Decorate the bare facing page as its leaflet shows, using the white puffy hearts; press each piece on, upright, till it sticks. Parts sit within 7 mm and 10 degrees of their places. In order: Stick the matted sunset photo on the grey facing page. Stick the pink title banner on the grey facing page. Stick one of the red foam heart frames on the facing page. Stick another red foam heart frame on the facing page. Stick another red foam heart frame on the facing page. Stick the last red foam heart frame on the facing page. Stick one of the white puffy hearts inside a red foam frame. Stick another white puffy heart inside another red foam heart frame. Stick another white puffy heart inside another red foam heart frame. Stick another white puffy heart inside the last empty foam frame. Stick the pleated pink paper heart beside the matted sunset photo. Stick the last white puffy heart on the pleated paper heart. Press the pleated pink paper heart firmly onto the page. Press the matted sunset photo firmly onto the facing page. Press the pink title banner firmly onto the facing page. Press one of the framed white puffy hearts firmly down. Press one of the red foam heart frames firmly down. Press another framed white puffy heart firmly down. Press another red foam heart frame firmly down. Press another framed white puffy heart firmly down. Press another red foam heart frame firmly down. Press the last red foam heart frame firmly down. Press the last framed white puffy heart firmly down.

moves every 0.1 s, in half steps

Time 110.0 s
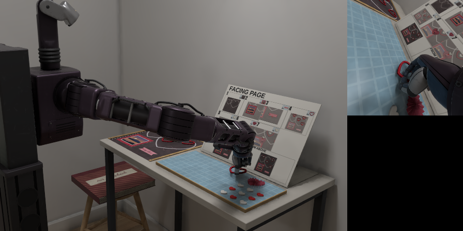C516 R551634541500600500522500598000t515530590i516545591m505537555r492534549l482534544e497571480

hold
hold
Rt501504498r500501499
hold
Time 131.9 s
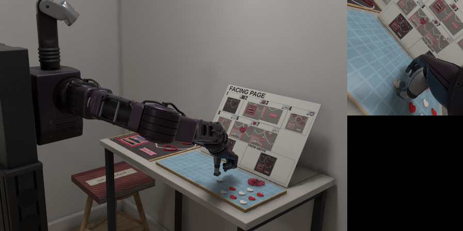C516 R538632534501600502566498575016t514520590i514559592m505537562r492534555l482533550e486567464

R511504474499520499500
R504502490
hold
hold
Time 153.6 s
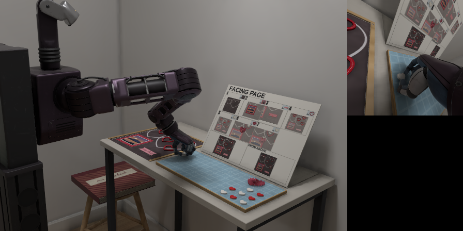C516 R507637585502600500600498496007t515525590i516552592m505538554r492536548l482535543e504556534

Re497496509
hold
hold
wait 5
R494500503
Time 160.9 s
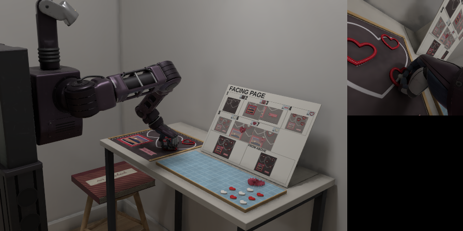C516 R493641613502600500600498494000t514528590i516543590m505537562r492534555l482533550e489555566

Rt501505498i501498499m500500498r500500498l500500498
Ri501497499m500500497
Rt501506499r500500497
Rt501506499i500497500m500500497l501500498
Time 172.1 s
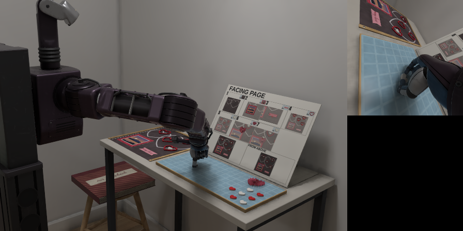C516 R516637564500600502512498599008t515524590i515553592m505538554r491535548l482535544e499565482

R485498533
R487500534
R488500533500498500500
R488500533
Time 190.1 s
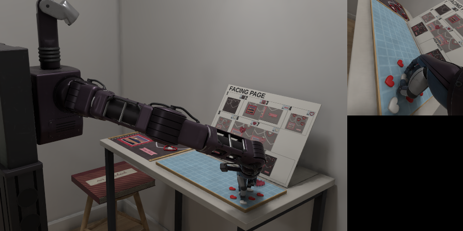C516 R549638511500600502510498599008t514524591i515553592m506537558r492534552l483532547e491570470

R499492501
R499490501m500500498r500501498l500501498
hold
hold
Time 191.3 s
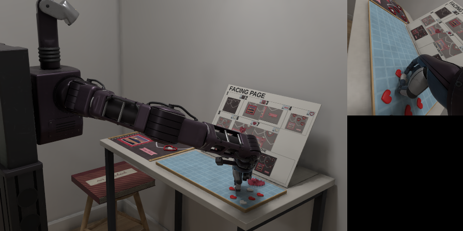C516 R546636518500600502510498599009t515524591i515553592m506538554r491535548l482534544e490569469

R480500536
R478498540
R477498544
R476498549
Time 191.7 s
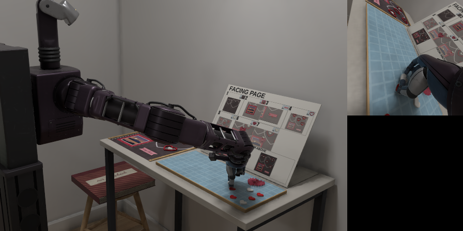C516 R543636525500600502510498599009t515524591i515553592m506538554r491535548l482534544e490569469

R474500550
R474500550501500499500
R474498550
R474498550
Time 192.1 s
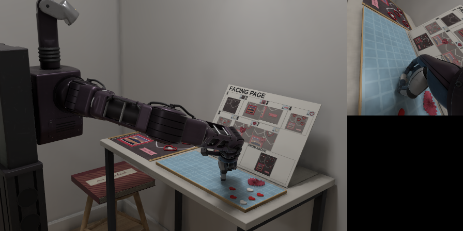C516 R537636536500600502510498599009t515524591i515553592m506538554r491535548l482534544e491569470

R476498552500502500500
R475500553
R474500550500502500500
R473500552500502500500
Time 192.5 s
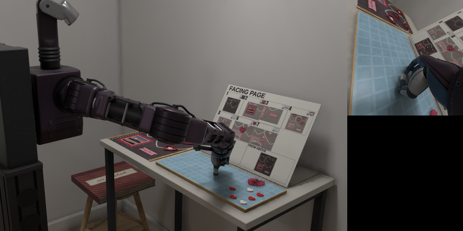C516 R532636547500600502512498599009t515524591i515553592m506538554r491535548l482534544e493570473

R473498552500502500500
R474498550500502500500
R474500550500502500500e513500521
R474500550e515498525
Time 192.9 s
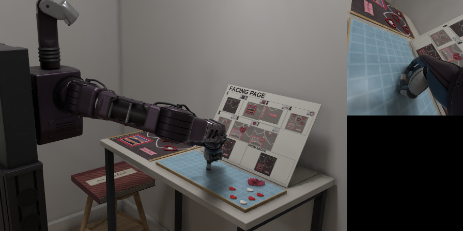C516 R527636557500600502513498599009t515524591i515553592m506538554r491535548l482534544e496571478

R474498550501502499500
R474500550
R473502552500502500500
R474500550500502500500
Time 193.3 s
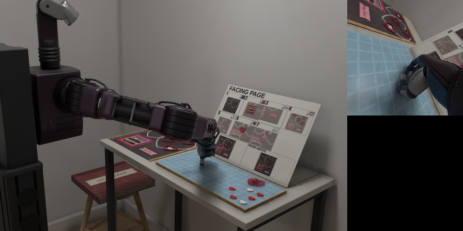C516 R522636568501600502514498599008t515524591i515553592m506538554r491535548l482534544e499572484

R474500550500502500500
R474500550500502500500
R474500550500502500500
R476500546500502500500
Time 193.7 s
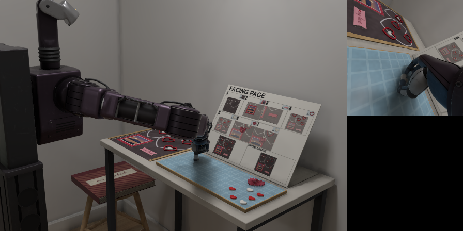C516 R518637578500600502516498599008t515524591i515553592m506538554r491535548l482534544e502574491

R476500543
R478500540501502499500
R481500534
R482500530500502500500
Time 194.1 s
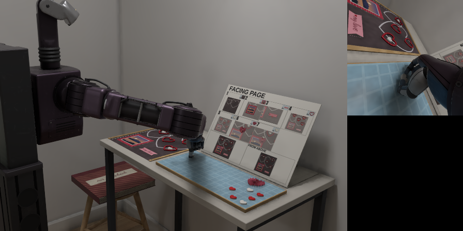C516 R514637586501600502517498599008t515524591i515553592m506538554r491535548l482534544e503575497

R485498527
R488498524
R489500520
hold
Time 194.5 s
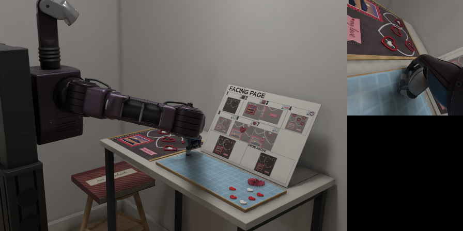C516 R512637591500600502517498598008t515524591i515553592m506538554r491535548l482534544e504576502

hold
R497498500
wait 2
R494498506e502494504
R492498512
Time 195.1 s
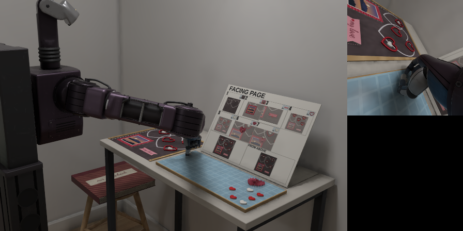C516 R511637591500600502517498598008t515524591i515553592m506538554r491535548l482534544e504576503

R491500516
R489500520500502500500
R487500526
R485500530
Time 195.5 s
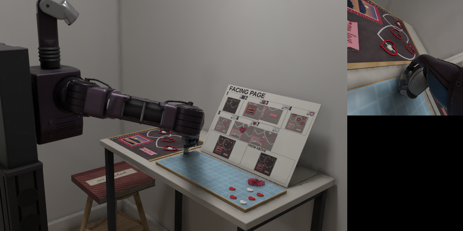C516 R510637594500600502518498598008t515524591i515553592m506538554r491535548l482534544e505577506

R485498536
R487498540
R488500544
R493500548500502500500
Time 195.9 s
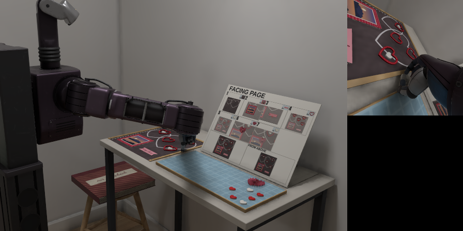C516 R507637603500600502518498598008t515524591i515553592m506538554r491535548l482534544e505578514

R496500551
R501498551t499504498
R506498549
R508500549
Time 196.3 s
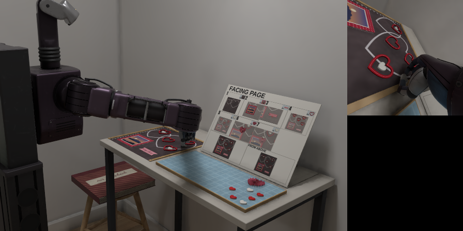C516 R508637614500600502519498598008t514524591i515553592m506538554r491535548l482534544e505579524

R510500551e493498551
R510500551501502499500e491498550
R507500548e490500548
R507500545
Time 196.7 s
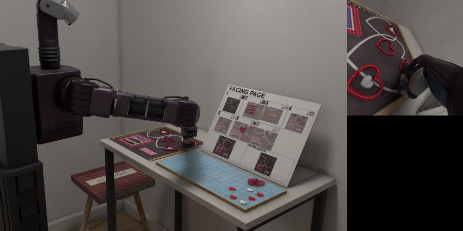C516 R510638623500600502520498598008t514524591i515553592m506538554r491535548l482534544e503579535

R507500539
R507502534
R504504528
R502504524
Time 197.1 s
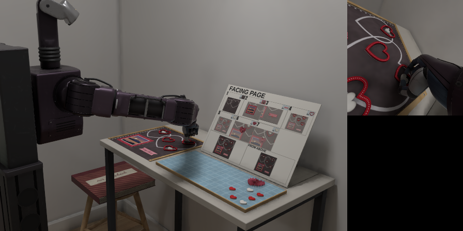C516 R512638632500600502520498598008t514524591i515553592m506538554r491535548l482534544e500580543

R501506520
R502506516
R500506508
R499506501
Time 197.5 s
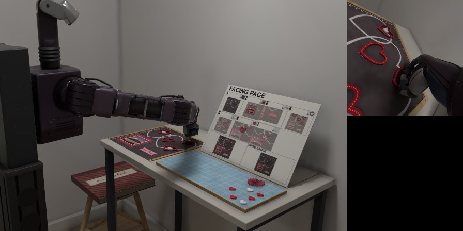C516 R512640635500600502520498598008t514524591i515553592m506538554r491535548l482534544e499581546

R497506500
R497504500
hold
hold
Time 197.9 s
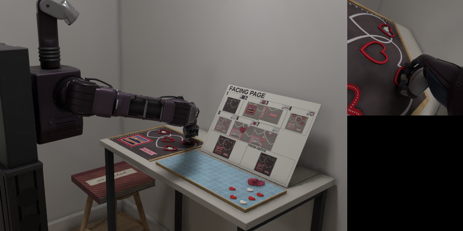C516 R512641635500600503520497598008t513524591i515553592m506538554r491535548l482534544e498582547

Rt501503498i500497499
Rt500501500i500499500
Rt500499500i500501500
Rt499496501i500503500
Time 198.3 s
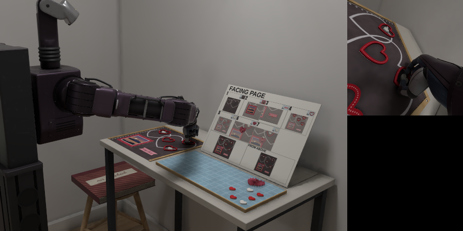C516 R512641635500600503520497598009t514524590i515553592m506538554r491535548l482534544e498582547

hold
Rt500497500
Rt500497500
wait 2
R499498501t500498501
R499494501
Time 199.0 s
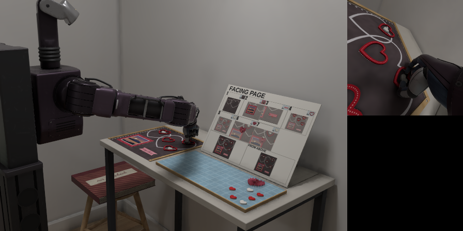C516 R512641635500600502520498598013t513521590i515556592m506538554r491535548l482534544e498582547

R499490501t500498501
R497486500t500500501i500501499m500500501r500500501l500500501
R497486500t501501500m500499504r500500503
R497486497t501502500m500499506l500499505
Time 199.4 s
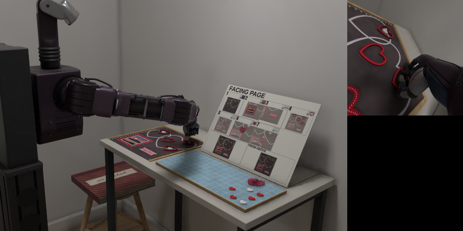C516 R513639635500600502520497598014t513520591i515556591m506537555r491535549l482534544e499581546

Rt501501499m500499506r500500503
Rr500500503l500500503
Rm500500503l500500501
Rl500500501
Rr500500501l501499502
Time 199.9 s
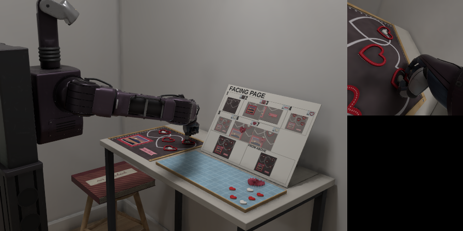C516 R512638635500600503520497598013t514521590i515557591m506536562r491535554l481533549e499581546

R500500500t500505500i500496500r500499502
R504502501
R504502501i500496500
R500502500i500496500
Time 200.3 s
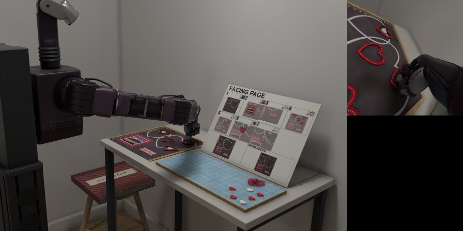C516 R513638635500600502520497598006t514526590i515553591m506536562r491534555l482533550e499581546

Rt500502500i500496500
R497502500t500497500i500496500
R499504501i501496500
R497506500t500496500i500495500
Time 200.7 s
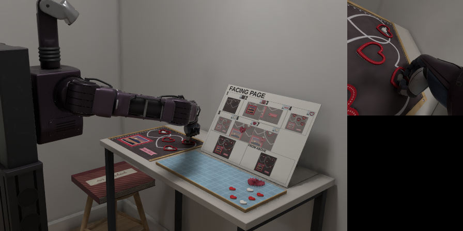C516 R514639635500600502520497598006t514524590i515548591m506536562r491534555l482533550e499581546

R497506500
R497506500i500496500
R497504500499504499500t500501500i500499500
R497502500500510500500t501505498i501497498m500500499r500500499l500500499
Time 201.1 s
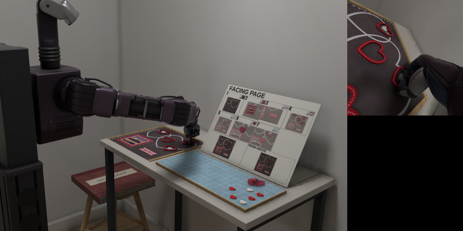C516 R513640635501600502522498598004t514523590i516544591m506536562r491534555l482533550e498582547

R499502499500514500500t501508497i501495497m500500497r500500497l500500498
R499502499500516500500t501509497i501493496l501500498
R499500499500512500500t501507498i501494497m500500497l501500498
R497502500t500506499i501495498m500500497r500500498l501500498
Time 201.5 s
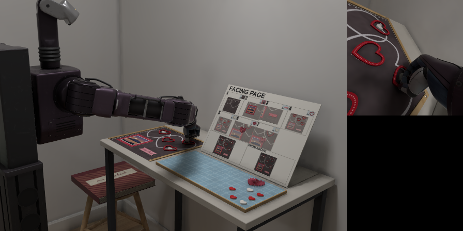C516 R514641635500600502531498595000t515531588i517540589m506536559r491534553l483533548e498582547

R497504500499502499500t500506499i501495498r500500498
R497504500t500507498m500500497r500500498l500500498
R497506500r500500498l500500498
Rm500500497r500500498
Rr500501498l500501498
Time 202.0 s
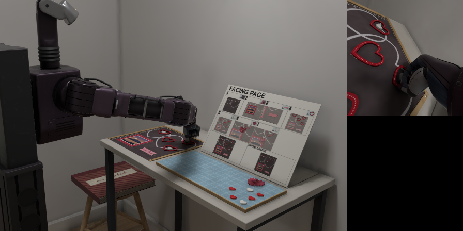C516 R513641635501600502531498595000t515531589i517540590m506536555r492534550l482533545e498582547

Rm500500498r500501498
Rm500501498
Rr500501498l500501499
Rl500501499
R499504499r500501499
R499494499t500502499i500501499m500500502r500500501l500500501
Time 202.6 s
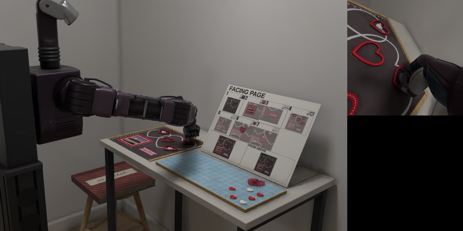C516 R513641635501600502531498595000t515531589i517540590m506537553r492536547l482535543e498582547

R497480494t499494502i498512502m499499506r500499503l501499503e508482491
R492462482500498500500t499489502i497519502r500498507l501498506
R488454464500496500500t499487503i497518502m499499507r500499504l500499503
R484460441500494500500i499511500l500500502
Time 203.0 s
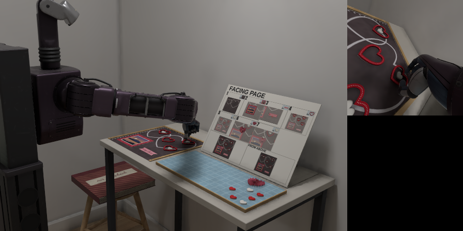C516 R512634629501600502530498595014t514521591i514558592m505536560r492534553l482533548e501578542

R480470423t500496500m500500504r500500502l500500502
R475480407500496500500i500501500l500500501
R472488399500496500500l500500501
R482494394499496501500r500500502l500500501
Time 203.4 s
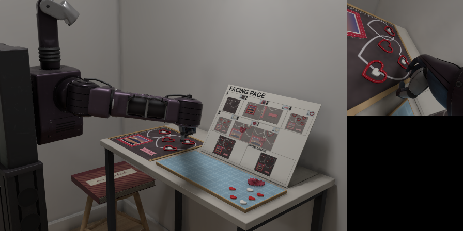C516 R508630613501600503527497596017t514519591i514560592m505536563r492534554l482533549e506575523

R493498394499496501500r500500501e501486397
R507500394499494501500e494484398
R517500395499494501500e487484397
R526500397e482482403
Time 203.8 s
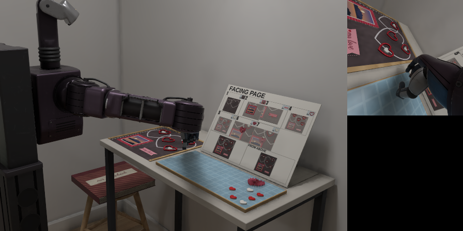C516 R510630588501600502524497597017t514519591i514560592m505536563r492534555l482533550e505573502

R533500399499496501500
R537498400500496500500
R538498401500496500500
R543500403499496501500
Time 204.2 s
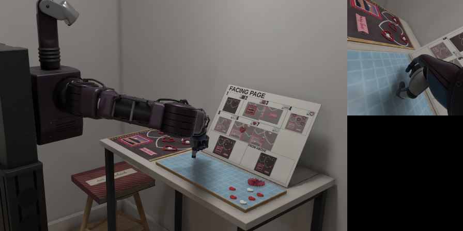C516 R518630567501600503521497598017t514519591i514560592m505536563r492534555l482533550e499570483

R546500405499496501500
R547500407499496499500
R547500407499496499500
R548500405499496499500
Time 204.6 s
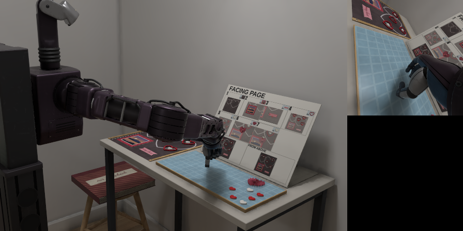C516 R528630547501600502519498598017t514519591i514560592m505536563r492534555l482533550e492568471

R548500405500496500500
R548498405500496500500
R547498407500494500500
R546498405
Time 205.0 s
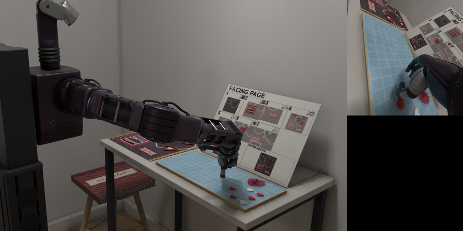C516 R538630527500600503515497599017t514519591i514560592m505536563r492534555l482533550e487566465

R544500407499496499500
R540502408497496500500
R537506411497496500500
R532510423499496499500
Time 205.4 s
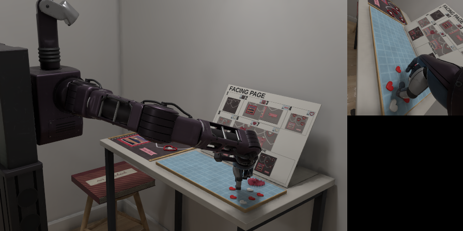C516 R547631508500600503513497599017t514519591i514560592m505536563r492534555l482533550e486566464

R527516434
R520514447500498500500
R515512461
R508506480
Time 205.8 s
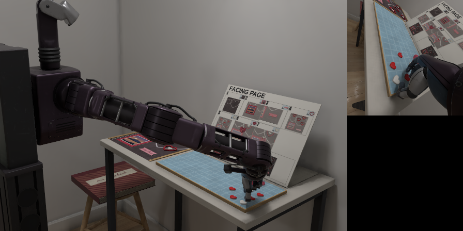C516 R551634498500600503512497599017t514519591i514560592m505536563r492534555l482533550e488568467

hold
hold
hold
R489510500497500500500
R479520499497502500500
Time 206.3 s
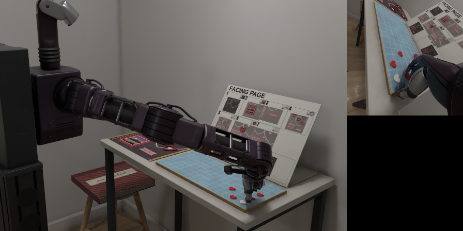C516 R550635497500600502512498599017t514519591i514560592m505536563r492534555l482533550e488568467

R480520501
R490514502
R496510502
R497506503
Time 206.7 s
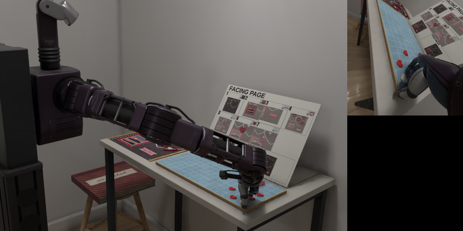C516 R548638497500600502513498599017t514519591i514560592m505536563r492534555l482533550e488568466

hold
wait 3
Rt500505500i500495500
hold
Ri501495500
